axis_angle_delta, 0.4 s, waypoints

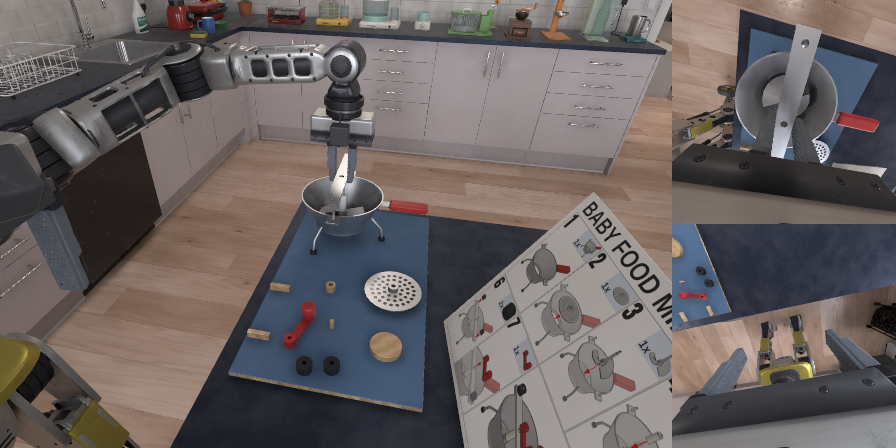R 332 -80 1222, 0 0 -100, 0 -100 0, 110. L 460 485 1065, -1 -1 -100, 100 -1 -1, 23. Base. Camera 574 -219 1438, -14 81 -57, 98 18 2

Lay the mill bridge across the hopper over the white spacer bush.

right position: 0.0 0.0 0.0
left position: 0.2 0.5 -0.2; rotation: 0.78 -0.35 -0.52 0.5; gripper: 0.0
base: 0.0 0.0 0.0
